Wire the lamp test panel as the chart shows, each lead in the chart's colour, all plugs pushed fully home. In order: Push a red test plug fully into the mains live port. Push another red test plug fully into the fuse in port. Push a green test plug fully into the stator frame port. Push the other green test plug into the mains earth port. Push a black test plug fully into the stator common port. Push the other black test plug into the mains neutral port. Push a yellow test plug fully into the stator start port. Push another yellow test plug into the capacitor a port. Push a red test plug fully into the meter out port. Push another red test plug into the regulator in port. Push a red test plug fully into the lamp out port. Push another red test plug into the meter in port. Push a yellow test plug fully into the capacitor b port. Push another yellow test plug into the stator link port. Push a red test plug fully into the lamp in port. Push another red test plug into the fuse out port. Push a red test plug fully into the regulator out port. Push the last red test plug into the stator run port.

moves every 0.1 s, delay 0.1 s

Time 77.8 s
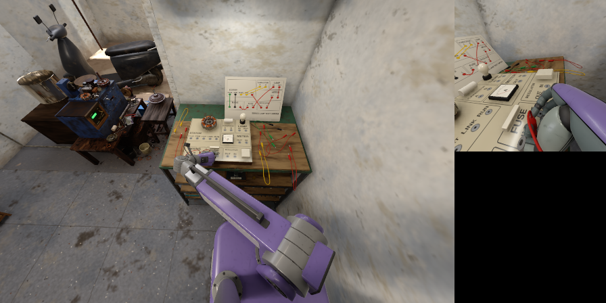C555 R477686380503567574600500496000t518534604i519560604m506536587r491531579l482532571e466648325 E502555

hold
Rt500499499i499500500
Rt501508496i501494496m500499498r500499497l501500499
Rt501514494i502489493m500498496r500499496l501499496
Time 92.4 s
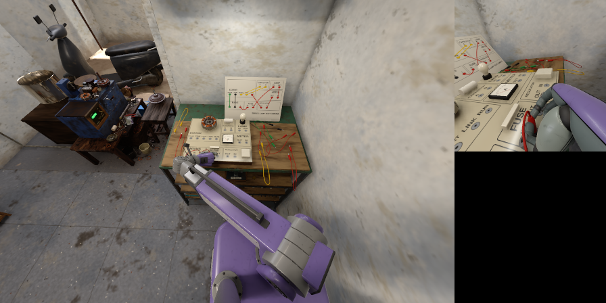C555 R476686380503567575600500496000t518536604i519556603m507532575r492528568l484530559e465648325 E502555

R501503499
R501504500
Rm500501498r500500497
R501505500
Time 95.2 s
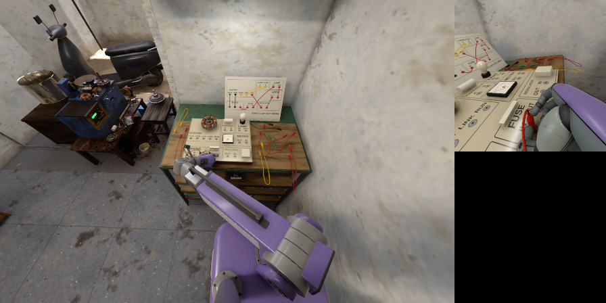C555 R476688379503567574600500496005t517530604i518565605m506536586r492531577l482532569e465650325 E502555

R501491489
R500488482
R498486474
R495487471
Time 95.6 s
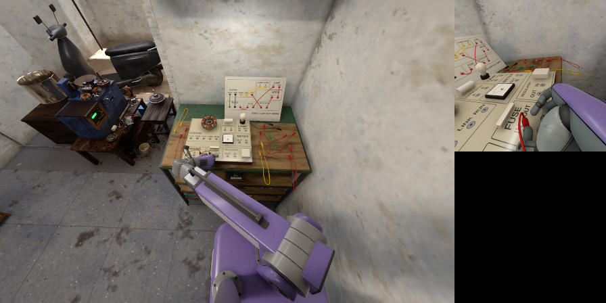C555 R476686375503567574600500496007t517529604i518566605m506536587r492532579l482533571e466648321 E502555

R497491480
R499496492
hold
hold
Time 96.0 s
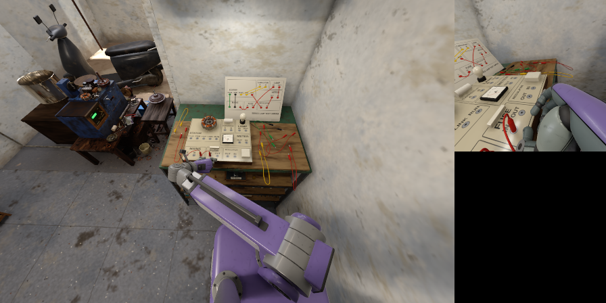C555 R475682367503567575600500496007t517529604i518566605m506536587r492532579l482533571e465645314 E502555

hold
hold
hold
hold
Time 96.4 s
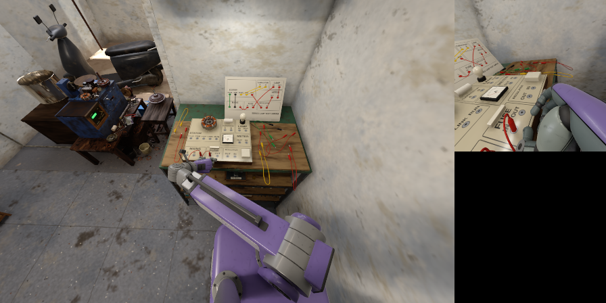C555 R475682367503567574600500496007t517529604i518566605m506536587r492532579l482533571e465645314 E502555

R501491500
R501481500
R504467503497502499500
R510458508494505498500
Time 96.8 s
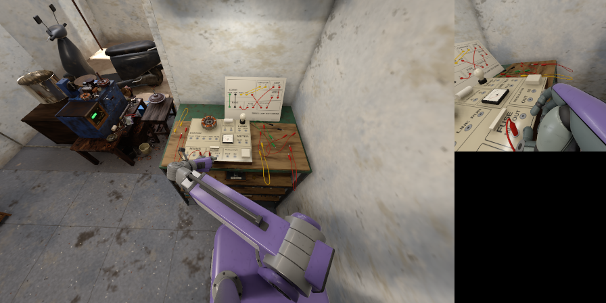C555 R475677367503567574600500495007t517529604i518566605m506536587r492532579l482533571e465642314 E502555

R523459519490508497500
R535468530486511496500
R543480538483513497500
R545489540482513498500
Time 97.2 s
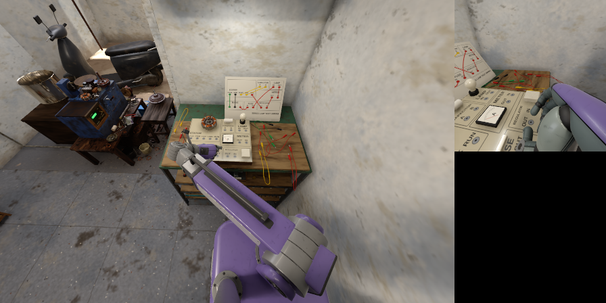C555 R485663375514578561599494484007t517529604i518566605m506536587r492532579l482533571e468627326 E502555

R546495539483513500500
R545497538484512501500
R544499538484511502500
R543500537486510504500
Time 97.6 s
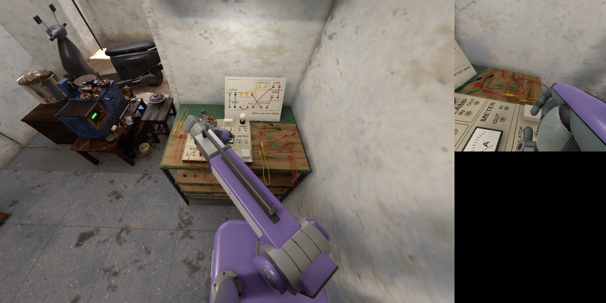C555 R501662388522589540595490471007t517529604i518566605m506536587r492532579l482533571e477621352 E502555

R541501535489509504500
R537502530492507504500
R528504523494505502500
R519505515497503502500
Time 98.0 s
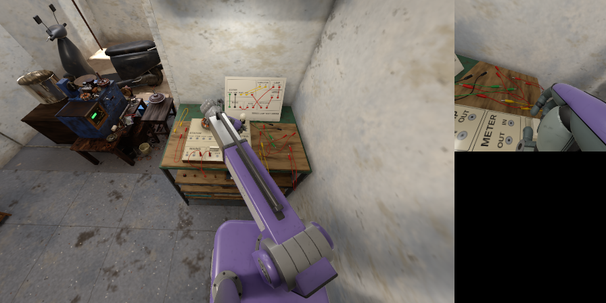C555 R518663403520596520591490460007t517529604i518566605m506536587r492532579l482533571e491618375 E502555

R510504507
R505501502500500500500
hold
hold
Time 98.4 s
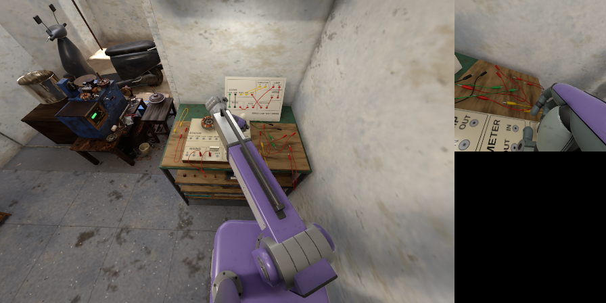C555 R522664406519597517590489459007t517529604i518566605m506536587r492532579l482533571e495619382 E502555

hold
hold
hold
R501498498
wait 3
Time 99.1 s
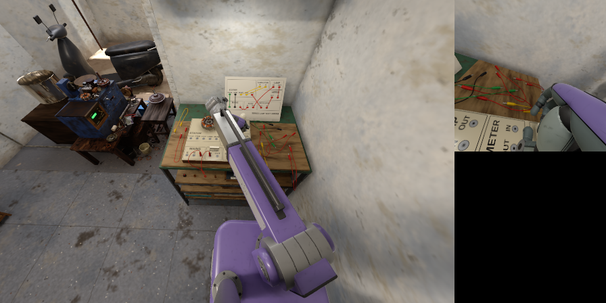C555 R522664406520596518590489459007t517529604i518566605m506536587r492532579l482533571e495619381 E502555

R509502502498499500500
R519507505495498500500
R533512510489495500500
R543516513484493501500
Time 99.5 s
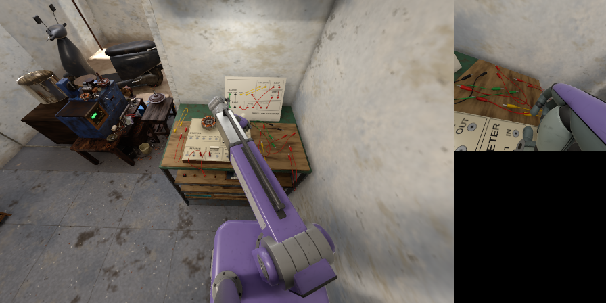C555 R526666407519597513591487461007t517529604i518566605m506536587r492532579l482533571e498620383 E502555

R551520516478491502500
R554522517474490503500
R553521517472489505500
R552520516472490506500
